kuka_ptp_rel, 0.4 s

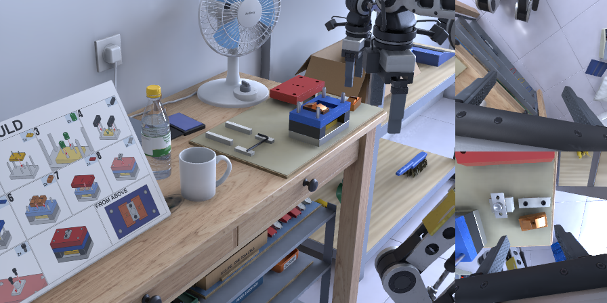R joints 101 113 -102 131 -94 91 49, 235 -428 98, 0 0 -100, -50 -86 0, 76. L joints -24 131 46 119 129 -84 52, 339 220 283, 0 0 -100, 0 100 0, 110. Torso joints 333. Base. Camera 668 1279 754, -5 -89 -46, -100 5 0

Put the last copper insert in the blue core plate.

R: PTP_REL {A1 -1.19, A2 0.26, A3 -5.29, A4 -0.98, A5 -3.94, A6 -5.11, A7 0.87}
L: PTP_REL {A1 0.02, A2 -0.04, A3 -0.01, A4 0.07, A5 -0.02, A6 0.02, A7 0.04}
